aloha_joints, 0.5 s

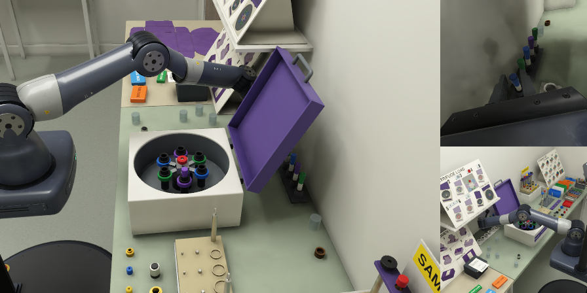R joints -20 81 28 -66 72 -77, 784 59 90, 45 -76 -47, -86 -51 0, 28. Torso joints 494. Base. Camera 400 -862 792, 16 78 -61, 99 -16 6
[-0.350, 1.416, 0.490, -1.147, 1.257, -1.352, 0.25, 0.494, 0.000, 0.000, 0.000]

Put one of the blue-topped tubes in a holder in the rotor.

[-0.350, 1.417, 0.487, -1.147, 1.258, -1.355, 0.09, 0.494, 0.000, 0.000, 0.000]
